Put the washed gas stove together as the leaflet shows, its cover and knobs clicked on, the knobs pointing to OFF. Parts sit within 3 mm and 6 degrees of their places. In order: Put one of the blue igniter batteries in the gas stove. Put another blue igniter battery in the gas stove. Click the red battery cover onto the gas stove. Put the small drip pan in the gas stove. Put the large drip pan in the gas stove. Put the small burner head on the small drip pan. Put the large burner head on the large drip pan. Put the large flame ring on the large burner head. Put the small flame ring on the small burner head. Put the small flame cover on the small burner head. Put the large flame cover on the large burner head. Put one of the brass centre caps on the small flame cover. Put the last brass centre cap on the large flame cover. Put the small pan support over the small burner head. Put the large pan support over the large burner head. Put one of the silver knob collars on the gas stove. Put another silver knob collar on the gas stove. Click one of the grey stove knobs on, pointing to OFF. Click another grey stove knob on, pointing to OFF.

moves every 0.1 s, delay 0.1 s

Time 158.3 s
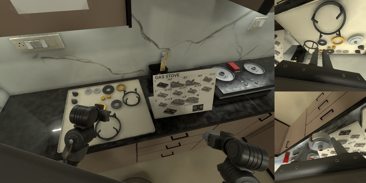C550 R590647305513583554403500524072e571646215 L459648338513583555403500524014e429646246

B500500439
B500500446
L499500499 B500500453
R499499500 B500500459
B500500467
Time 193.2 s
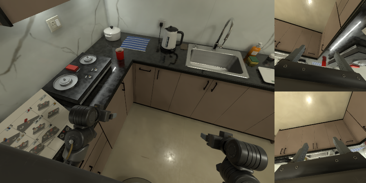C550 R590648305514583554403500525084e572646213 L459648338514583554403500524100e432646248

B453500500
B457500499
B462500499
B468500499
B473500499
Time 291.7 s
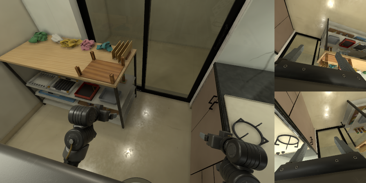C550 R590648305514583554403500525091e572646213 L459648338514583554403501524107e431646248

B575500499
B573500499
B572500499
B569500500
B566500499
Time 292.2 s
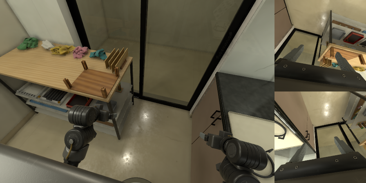C550 R590648305514583554403500525091e573646216 L459648338514583554403501524107e432646251

B562500499
B558500499
B555500500
B550500500
B546500500
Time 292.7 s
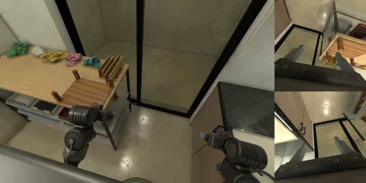C550 R590648305514583554403500525091e573646215 L459648338514583554403501524107e432646250

B540500500
B535500500
B529500500
B524500499
B518500499
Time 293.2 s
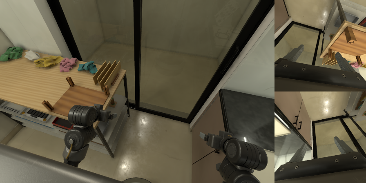C550 R590648305514583554403500525091e572646213 L459648338514583554403501524107e432646248

B513500500
hold
B502500497
B500500488
B500500475
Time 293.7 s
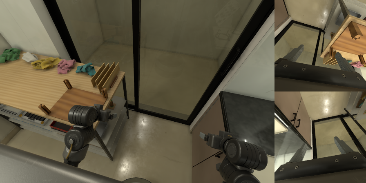C550 R590648305514583554403500525091e572646212 L459648338514583554403501524107e432646248

R501500500 B500500462
R502501500 L502500501 B500500451
L502500501 B500500442
R501500499 B500500433
B500500427
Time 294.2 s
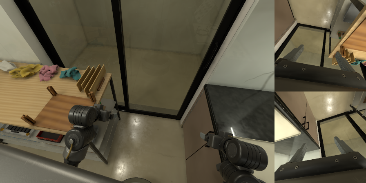C550 R590648305514583554403500525091e572646210 L459648338514583554403501524107e432646249

B500500423
L501500500 B500500420
B500500419
B500500421
B500500425
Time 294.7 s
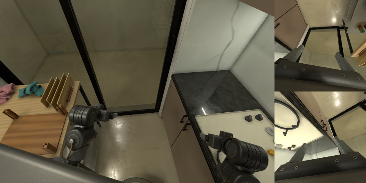C550 R590648305514583554403500525091e572646212 L459648338514583554403501524107e431646248

B500500431
B500500439
L499500500 B500500448
B500500458
B500500470
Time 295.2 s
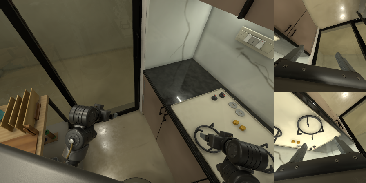C550 R590648305514583554403500525091e572646213 L459648338514583554403500524107e431646248

R499500500 L499500499 B500500482
R498500501 L498500499
hold
hold
hold
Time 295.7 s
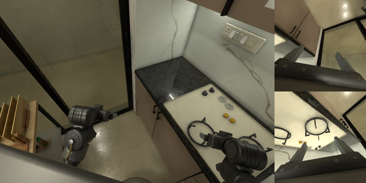C550 R590648305514583554403500524091e572646213 L459648338514583554403501524107e431646248

hold
R512504509499501500460
R524509520498502501460
R535514530496502501460
R541517535495503502466
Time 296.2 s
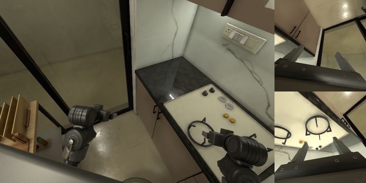C550 R595649310514584553403500526076e572646218 L459648338514583554403501524107e431646248

R545518538495503502500
R546518538495503501500
R547518538495504501500
R548517538496504501500
R548518539496503501500
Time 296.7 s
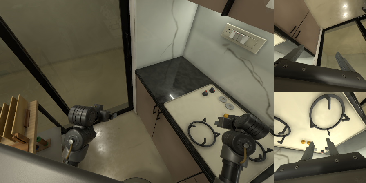C550 R619659330513589544405499531042e575641250 L459648338514583554403501524107e431646248

R548518540495503501500
R547517539495504501500
R546516537495504501500
R541515532496503501500
R535512528497503500500
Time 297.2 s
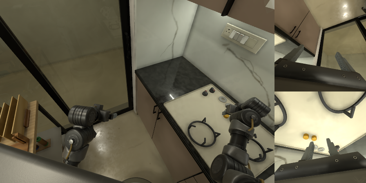C550 R643669350513593535407499537042e589626273 L459648338514583554403501524107e431646247

R528510523498502500500
R522507517498501500500
R512504509499501500500
hold
hold
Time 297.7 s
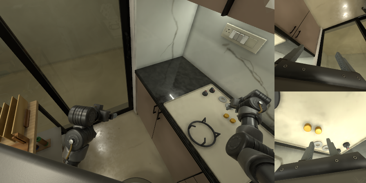C550 R653673359513594531408500539042e598616281 L459648338514583554403501524107e431646247

hold
R500499500
hold
R501506501
R501517500
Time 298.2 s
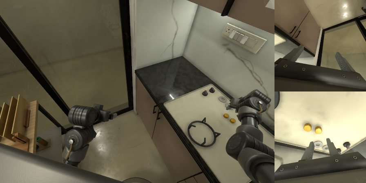C550 R653673359513594531408500539042e598616281 L459648338514583554403501524107e431646247

R501525500
R501527500
R501523500
R500518500
R500512500
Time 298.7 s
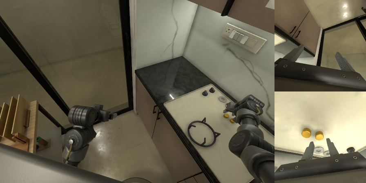C550 R654685359513594531408500539042e601613283 L459648338514583554403501524107e431646247

R500508500
R500505500
R500503500
R500501500501500500481
hold
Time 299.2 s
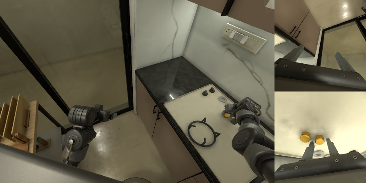C550 R654688359514594531408500539042e602611283 L459648338514583554403501524107e431646247

hold
R500500499
hold
hold
hold
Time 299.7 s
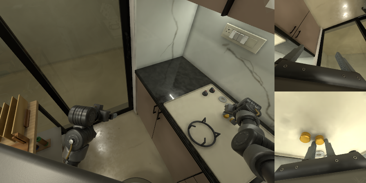C550 R654688359513594532408500539029e602612283 L459648338514583554403501524107e431646247

hold
R500489500
R500477500
R499462500
R496454497500499499500
R486455488502498499500
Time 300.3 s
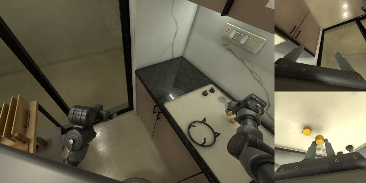C550 R653675359514594532408500539029e597617281 L459648338514583554403501524107e431646247

R473462477503497499500
R461473468504497499500
R456481463504497499500
R454487461504497499500
R453487461504497498500
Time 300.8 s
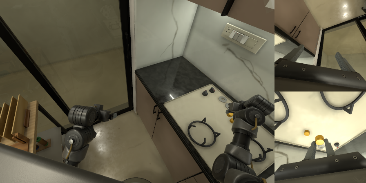C550 R637661345514591539406500535029e586631267 L459648338514583554403501524107e431646248

R454487462504497498500
R454488461504497499500
R455488461504497499500
R454487461504496499500e487513451
R455487463504496499500
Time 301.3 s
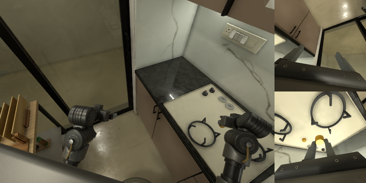C550 R614654325515587547405500530029e574643243 L459648338514583554403501524107e431646247

R457488465504497499500
R462489468504498499500
R468491473503498500500
R474493479502498500500
R479495484501498500500
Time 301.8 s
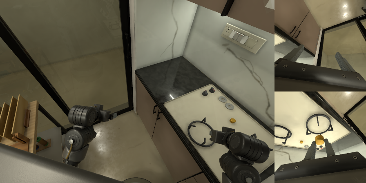C550 R594649309514584553403500525029e573646219 L459648338514583554403501524107e431646248

R488497492501499500500
hold
R500500500
hold
hold
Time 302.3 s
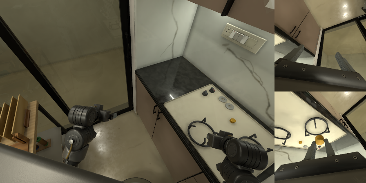C550 R590647305513583554403500524029e573646213 L459648338514583554403501524107e431646247

B500500496
B500500489
B500500480
B500500472
R501500499 L501500500 B500500465
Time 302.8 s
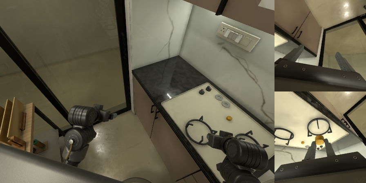C550 R590647305514583554403500524029e574646213 L459648338514583554403501524107e431646247

R501500499 B500500459
L501500500 B500500452
B500500444
B500500438
R501500499 B500500433
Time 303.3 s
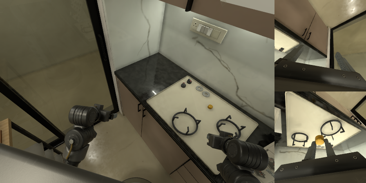C550 R590648305514583554403500524029e574646213 L459648338514583554403501524107e431646247

L501499500 B500500429
B500500424
B500500421
B500500417
B500500415
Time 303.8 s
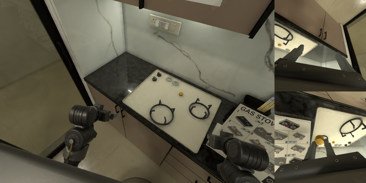C550 R590648305513583554403500524029e573646212 L459648338514583554403501524107e431646248

B500500414
B500500413
B500500412
L500500500 B500500413
B500500415
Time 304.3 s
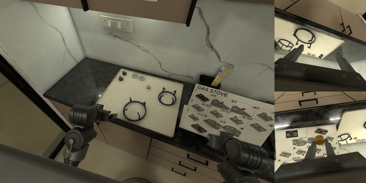C550 R590648305513583554403500524029e573646215 L459648338514583554403501524107e430646246

B500500418
B500500420
B500500424
B500500429
B500500433
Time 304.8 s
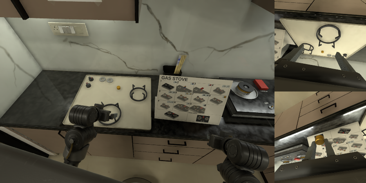C550 R590648305513583554403500524029e573646214 L459648338514583554403501524107e430646246

B500500440
L499500499 B500500445
B500500452
B500500458
R499500501 B500500466
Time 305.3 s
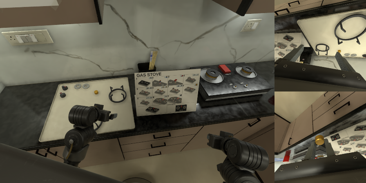C550 R590648305513583554403500524029e573646214 L459648338514583554403500524107e431646247

L499500500 B500500473
B500500481
B500500489
R499499500 L499500500
hold
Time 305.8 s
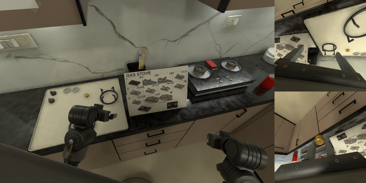C550 R590648305513583554403500524029e573646213 L459648338514583554403501524107e431646248

hold
hold
L490504512499500500460
L479509524498500501460
L470514536496500501460
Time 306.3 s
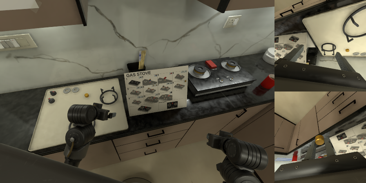C550 R590647305513583554403500524029e573646213 L455650343514584553403501524103e435646251

L464516543495500502460
L461517547495500502460
L459518548495500502468
L459518548495500502500
L458518548496499502500
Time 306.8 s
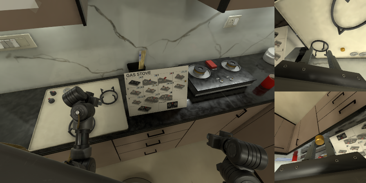C550 R590647305513583554403500524029e573646213 L435659366513588545403501525042e447643276

L458518548496499502500
L458518548495500502500
L459517547495500502500
L460516546496500502500
L464514541496500502500
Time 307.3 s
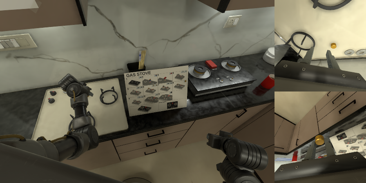C550 R590647305513583554403500524029e573646213 L415668390511592537403501525042e443631303

L469512535497500502500
L475509528498499502500
L481507522498499501500
L489503512
hold
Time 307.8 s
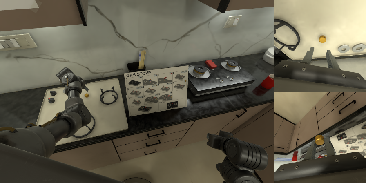C550 R590647305513583554403500524029e573646213 L404673403509594533403501525042e435620316

L499500500
hold
hold
hold
hold
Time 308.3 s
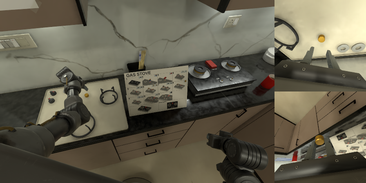C550 R590648305513583554403500524029e573646213 L403673403509594533403500525042e434619317

hold
L501500501
hold
hold
hold
L500511499
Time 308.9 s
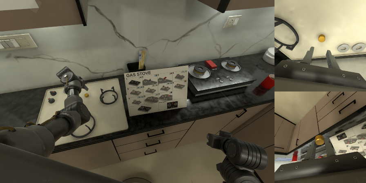C550 R590648305513583554403500524029e573646213 L403673404509594533403500525042e434619317

L500522499
L500527499501501500500
L500525500
L500521499
L500515500
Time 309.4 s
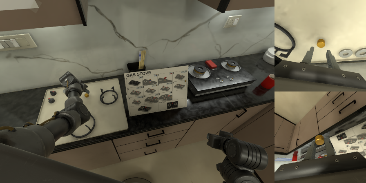C550 R590648305513583554403500524029e573646213 L403683403509594534403500526042e434619317

L500509500
L500506500
L500504499
L500502499500500500481
L500501500
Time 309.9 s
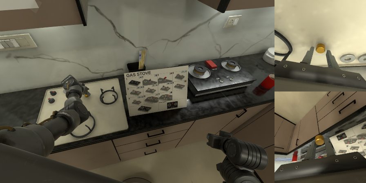C550 R590648305513583554403500524029e573646213 L403688403509594534403500525042e433619318

hold
L500500500
hold
hold
L500489500500500500494
L500476499
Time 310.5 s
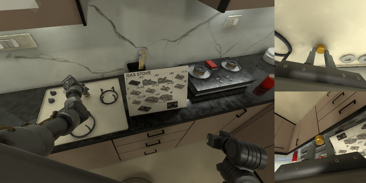C550 R590648305513583554403500524029e573646213 L403688403509594534403500525029e433619318

L501461499
L503453496501500500500
L513454485502500500500
L525463471503500499500
L535474460504500498500
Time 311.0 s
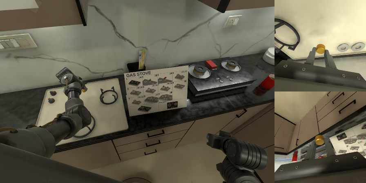C550 R590648305514583554403500524029e574646212 L405670401508593535403499525029e436623313

L539482455504500498500
L540487453504500499500
L540487453504500499500
L539487453504500498500e504522450
L539487453504500498500e498518450
